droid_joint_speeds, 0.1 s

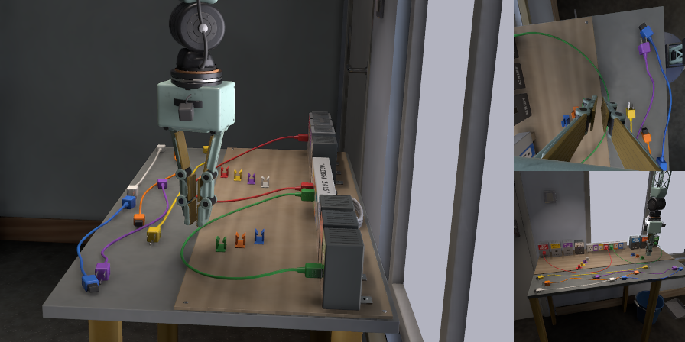R joints -15 44 133 -4 3 -56, 565 147 883, 1 0 -100, -97 25 -1, 11. Torso joints 222. Base. Camera 729 -1161 1330, -4 96 -27, 100 5 3

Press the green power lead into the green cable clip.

[-0.17, 0.07, 0.12, -0.44, -0.21, 0.12, 0.93, 0.000, 0.000, 0.000, 0.00]
